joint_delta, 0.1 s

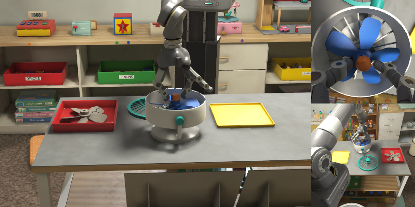R joints 1 69 13 57 -29 67 -130, 768 80 157, -3 4 -100, -53 85 5, 41, tips 0 -33 176, 30 122 159, 0 31 178, -30 121 160. Torso joints 907. Base. Camera 2265 425 747, -89 -25 -38, -27 96 -1

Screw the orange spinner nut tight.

R500500500500501500502497t500502500i500504496m500497500r500504496 B500500500
